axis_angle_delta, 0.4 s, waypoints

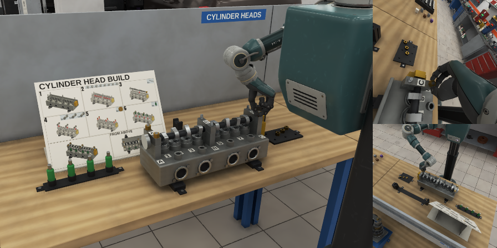R 443 -144 173, 1 1 -100, -35 -94 -1, 3, tips 12 38 123, 23 63 124, 5 49 122, -10 40 60, -21 40 54. Base. Camera -422 636 640, 79 -45 -42, -48 -87 3

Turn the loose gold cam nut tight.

position: 0.3 -0.2 0.1; rotation: 0.01 0.01 -1.00 50.8; gripper: 0.0; thumb: 0.6 1.7 -0.6; index: -0.1 -0.9 -0.2; middle: 0.1 -0.1 0.0; ring: 0.0 0.1 -0.3; little: 0.0 0.1 -0.2
base: 0.0 0.0 0.0
